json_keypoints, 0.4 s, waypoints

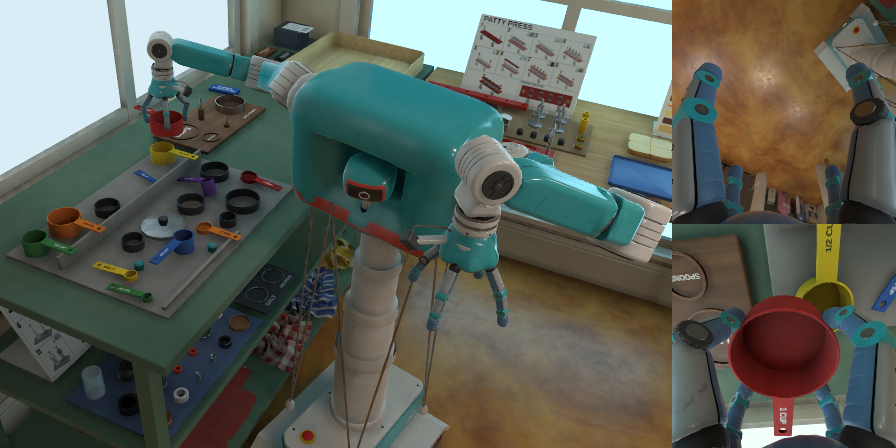R 19 -747 116, 1 0 -100, 79 -61 1, 89, tips 0 -52 123, 51 0 123, 0 51 123, -51 0 123. L 421 370 366, 1 0 -100, 1 -100 0, 126, tips 0 73 123, 73 0 123, 0 -73 123, -73 0 123. Base. Camera 1117 613 987, -68 -45 -58, -60 80 7
{"right": {"points": [16.8, -746.7, 235.9, -24.8, -713.4, 115.3, 61.9, -779.8, 116.5], "thumb": [0.0, -51.9, 123.3], "index": [51.4, 0.0, 123.2], "middle": [0.0, 50.7, 123.2], "ring": [-50.9, 0.0, 123.2]}, "left": {"points": [420.4, 370.2, 486.3, 421.8, 297.4, 366.2, 420.7, 443.5, 366.5], "thumb": [0.0, 72.7, 123.1], "index": [72.8, 0.0, 123.1], "middle": [0.0, -72.8, 123.1], "ring": [-72.8, 0.0, 123.1]}, "base": [0.0, 0.0, 0.000]}

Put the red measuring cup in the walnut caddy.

{"right": {"points": [-17.6, -763.6, 236.0, -35.0, -720.3, 115.7, 3.4, -806.8, 116.3], "thumb": [0.0, -43.3, 123.2], "index": [36.4, -2.0, 122.1], "middle": [1.0, 36.7, 122.2], "ring": [-36.9, -2.0, 122.2]}, "left": {"points": [420.4, 370.3, 486.3, 421.7, 297.5, 366.2, 420.6, 443.6, 366.5]}}
